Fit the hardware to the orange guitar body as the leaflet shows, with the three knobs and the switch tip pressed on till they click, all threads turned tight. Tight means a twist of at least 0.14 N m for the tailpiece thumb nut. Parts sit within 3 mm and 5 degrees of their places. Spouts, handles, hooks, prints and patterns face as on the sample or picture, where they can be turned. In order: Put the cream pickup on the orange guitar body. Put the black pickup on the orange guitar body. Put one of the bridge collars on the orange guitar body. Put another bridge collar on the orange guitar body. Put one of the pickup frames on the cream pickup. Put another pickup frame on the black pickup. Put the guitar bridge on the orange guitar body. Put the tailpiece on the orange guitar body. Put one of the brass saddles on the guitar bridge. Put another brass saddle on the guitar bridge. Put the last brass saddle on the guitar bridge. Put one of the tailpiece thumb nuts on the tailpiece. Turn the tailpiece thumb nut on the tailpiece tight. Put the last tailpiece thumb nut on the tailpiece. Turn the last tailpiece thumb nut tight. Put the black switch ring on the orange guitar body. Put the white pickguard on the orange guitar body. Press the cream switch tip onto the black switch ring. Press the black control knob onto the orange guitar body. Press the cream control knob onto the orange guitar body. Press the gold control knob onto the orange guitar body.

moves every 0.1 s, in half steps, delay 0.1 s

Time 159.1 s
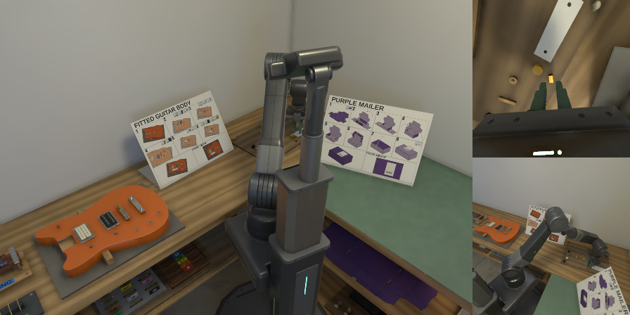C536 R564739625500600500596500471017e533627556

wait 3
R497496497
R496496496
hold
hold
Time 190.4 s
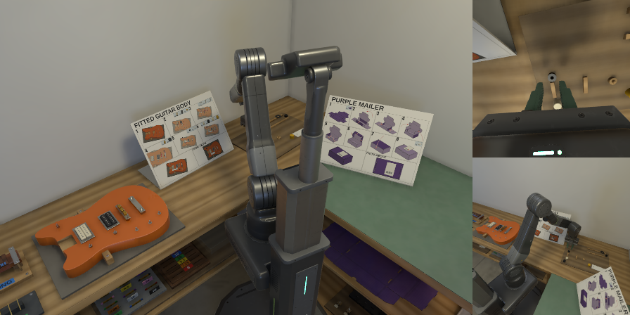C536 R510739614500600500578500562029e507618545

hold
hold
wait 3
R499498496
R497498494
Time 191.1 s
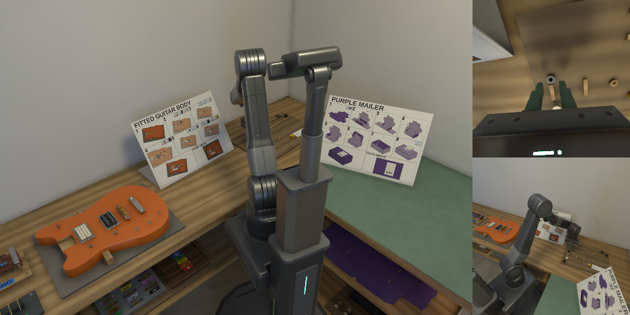C536 R511740614500600500578500562029e507619545

hold
hold
hold
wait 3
R500504497
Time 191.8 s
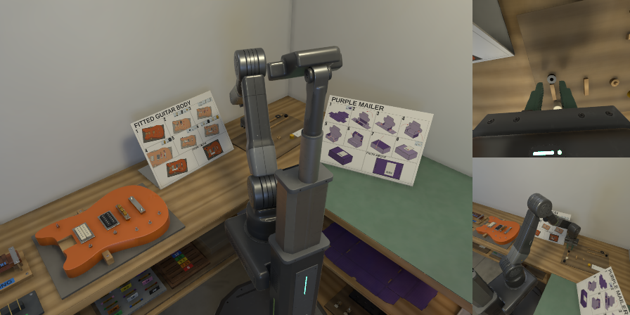C536 R510740614500600500578500562029e507619545

R501510499
R501520499
R500530497
R500536497
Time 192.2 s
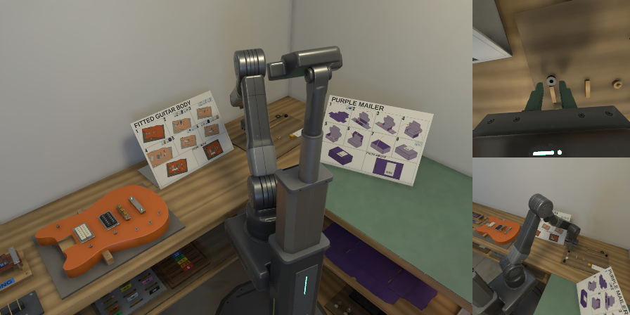C536 R510743614500600500578500562029e507620547

R500534497
R501524499500500500500
R501512499
R499504499
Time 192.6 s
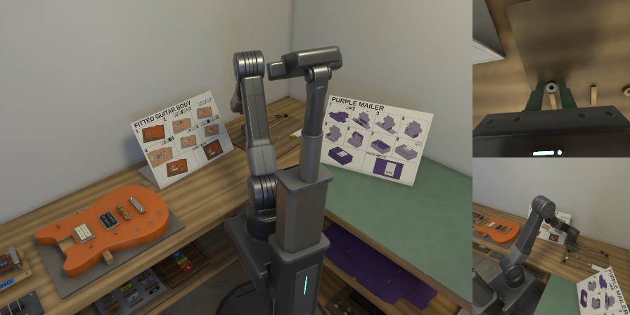C536 R511750614500600500578500562029e506623551

hold
R500498497
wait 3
R500498500500500500471
hold
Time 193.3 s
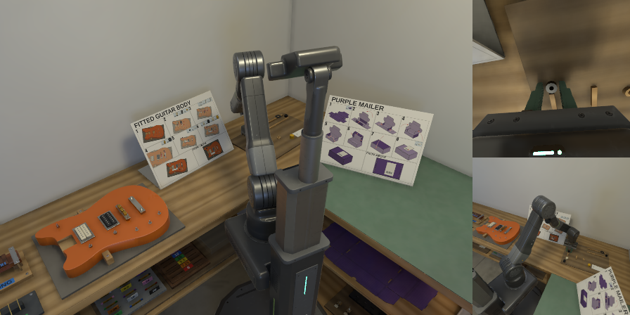C536 R511750614500600500578500562029e506623551

hold
hold
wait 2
R500492497
R500482497
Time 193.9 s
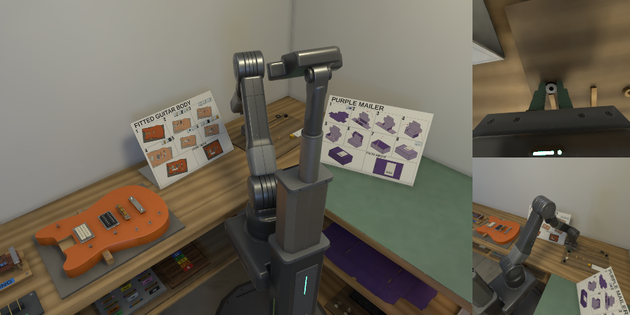C536 R511750614500600500578500562020e506623552

R500458497
R497430497
R489414488500498500500
R472414474500494500500
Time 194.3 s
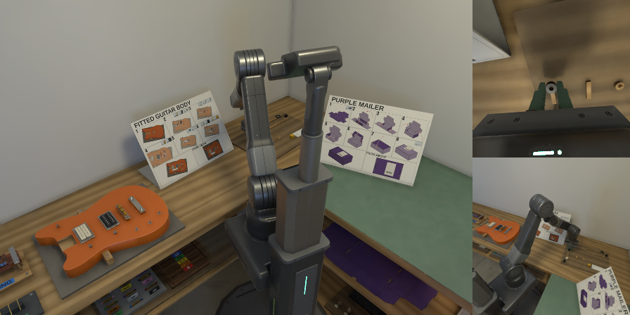C536 R510741614500600500578500562020e507619546

R451432458500488500500
R433462442499482499500
R424486432499480499500
R421496429500480500500
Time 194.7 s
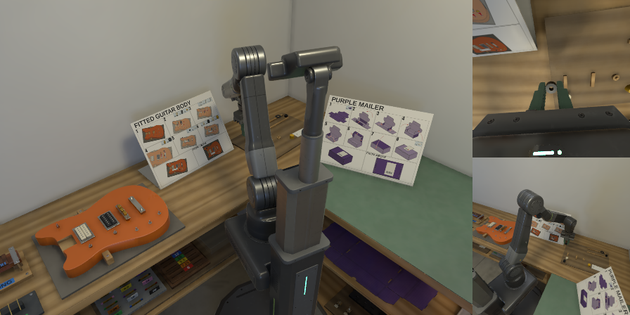C536 R501727605500600500573499569020e505612532

R421498429500480503500
R419498431499480501500
R419500431499480501500
R419500431499480501500
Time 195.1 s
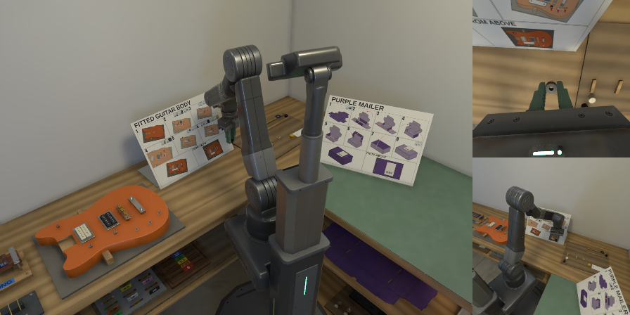C536 R483727590501600500561499579020e500608522

R421498432500480500500
R422500431500480500500
R421500429499480501500
R419498431499480501500
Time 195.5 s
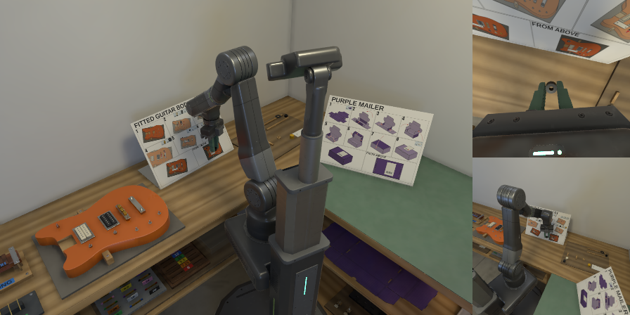C536 R465727575501600500549499587020e496607514

R421498432499480501500
R421500432499480501500
R419500431500480503500
R419500431500480503500
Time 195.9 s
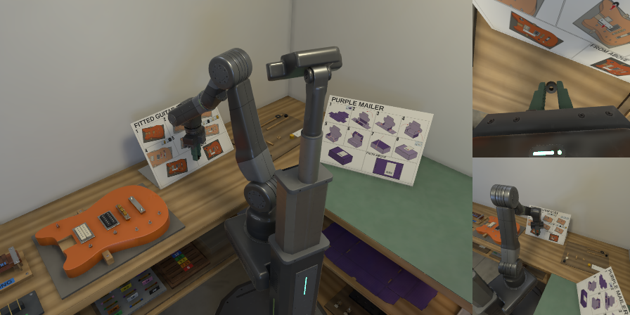C536 R447727560501600500535500594020e492607507

R421500432499480501500
R419500433499480501500
R419498433500480500500
R421498432500480500500
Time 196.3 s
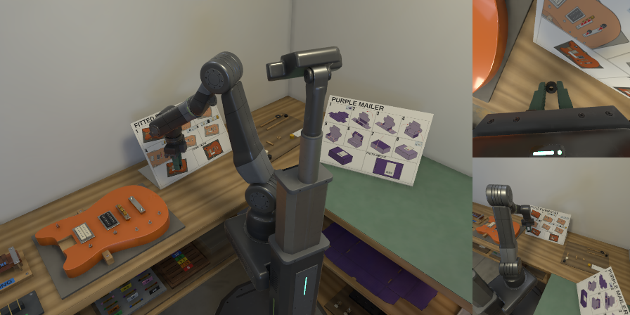C536 R430727545500600500520500598020e485608503

R421500432499480501500
R421500432499480501500
R421500432499480501500
R421500432499480501500
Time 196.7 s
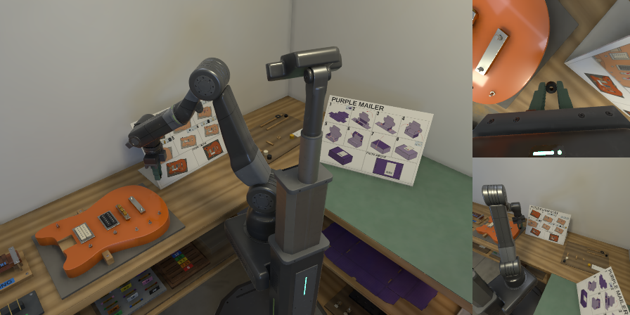C536 R412727530501600501505499600020e476611498

R423504435499482501500
R428512436499482501500
R443518449500484500500
R465518470500490500500
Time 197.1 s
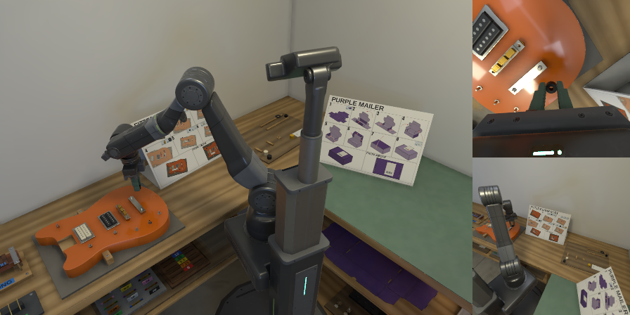C536 R394729515500600500490500600020e465615493

R485514487
hold
hold
hold
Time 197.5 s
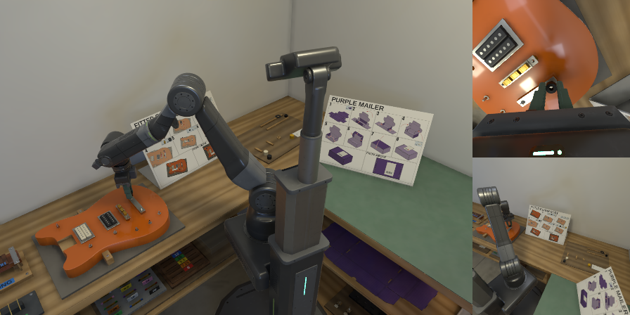C536 R389732511501600500486500599020e461618491

hold
hold
R504498501
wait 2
R503500500
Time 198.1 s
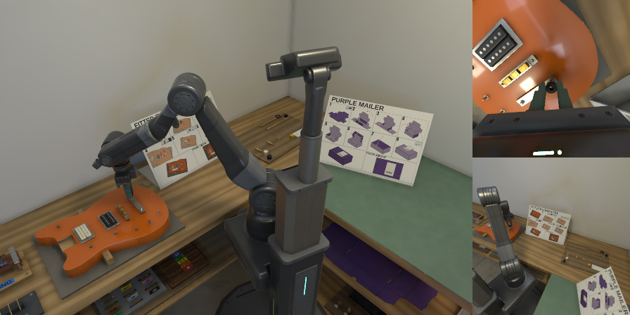C536 R389732511501600500486500599020e461618491

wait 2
R501502501
R501506501
R503508500
R503506500
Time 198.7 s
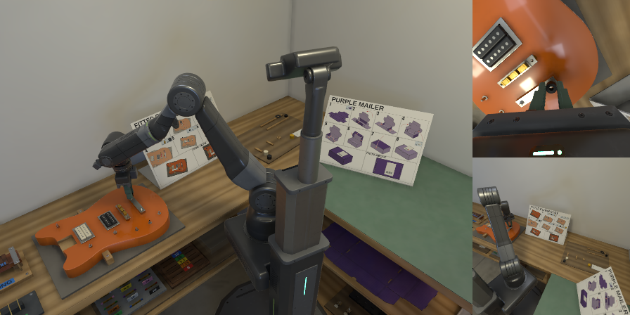C536 R389733512501600500486500599020e460618491

R501506499
R503508500
R503506500
hold
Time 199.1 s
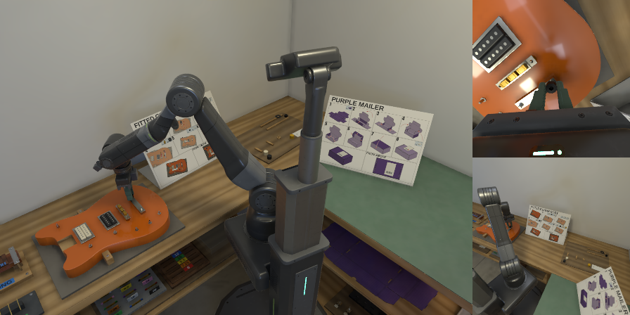C536 R389735511500600500486500599020e460619491

hold
R501500501500514500500
R501500501500532500500
R501500501500564500500
R503500500501594501500
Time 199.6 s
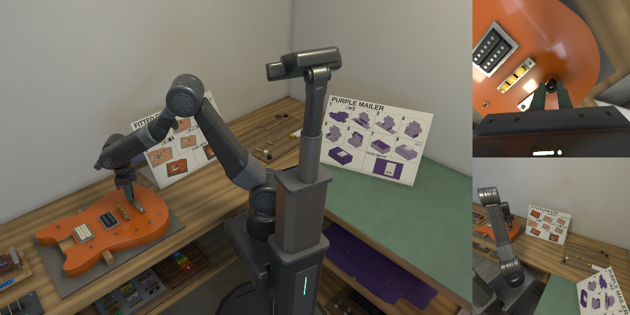C536 R389735511500600500497500600020e459619491

R503500500501606501500
R503502500500608500500
R503502500500608500500
R503502500500608500500
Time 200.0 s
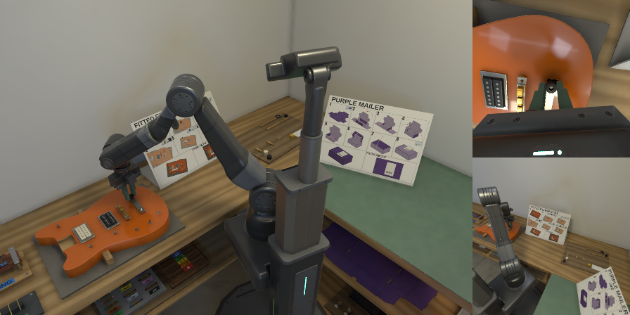C536 R389735511500600500566500575020e460619491

R503500500500610500500
R503500500500610500500
R503500500500608500500
R500500500500608500500
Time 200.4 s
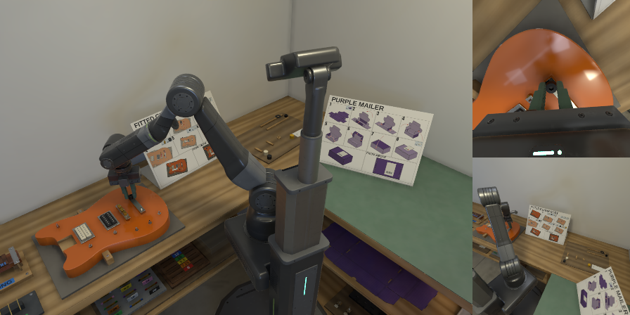C536 R390735512500600500600500502020e460619491

R500500500500610500500
R500500500500610500500
R500500500500608500500
R500500500500602500500
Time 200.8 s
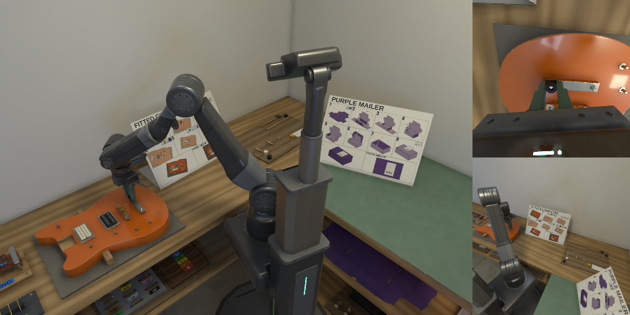C536 R390735511500600500569500428020e460619491

R500500500500576500500
R500500500501546501500
R500500500501522501500
hold
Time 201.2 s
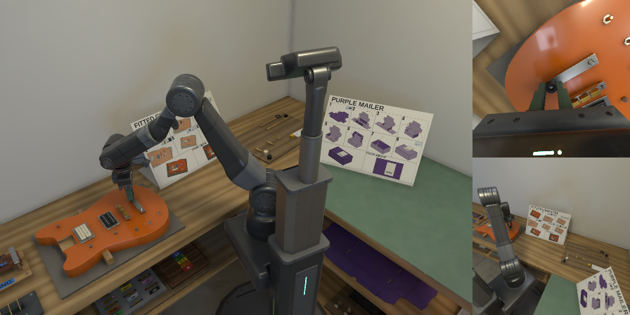C536 R390735511500600500518500402020e460619491

hold
R503498500500500500500
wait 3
R501498501500500500510
R501498501500500500508
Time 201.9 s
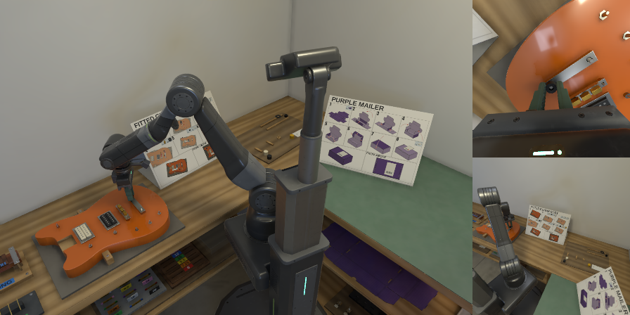C536 R390735511500600500515500401020e460619491

hold
hold
R501500499500498500500
R501500499500480500500
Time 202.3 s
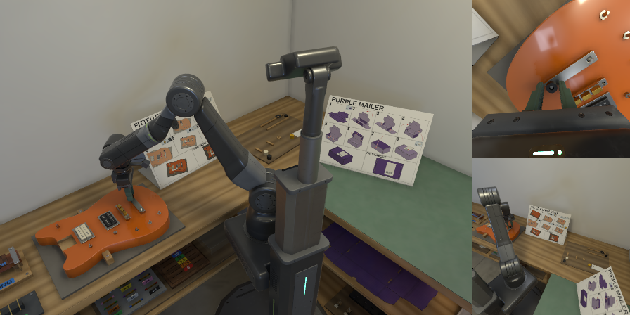C536 R390735512501600500515500401028e460619491

R500500500500454500500
R501500501499426501500
R503500500499404501500
R503498500500394500500
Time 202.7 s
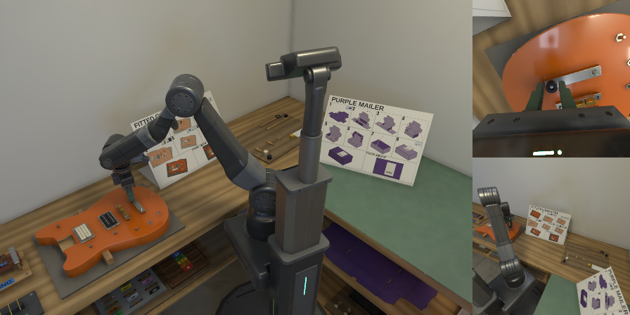C536 R389735512500600500554500416028e459619491

R501498499500390500500
R501500499500390500500
R503500500500390500500
R503498500500390500500
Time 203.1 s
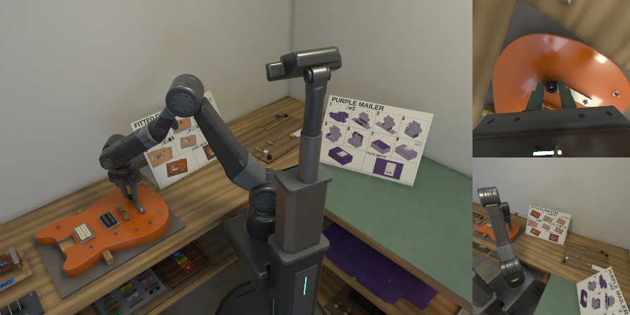C536 R389735511500600500599500483028e459619491

R501498501500390500500
R501498501500390500500
R503498500500390500500
R503498500500390500500
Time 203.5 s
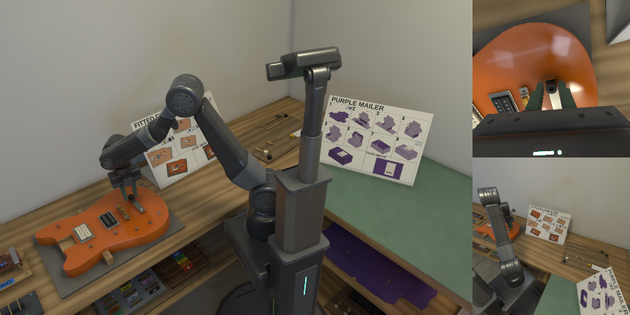C536 R389735512500600500579500562028e459619491

R503500500500390500500
R500500500500390500500
R500498500499390499500
R503498500499390499500
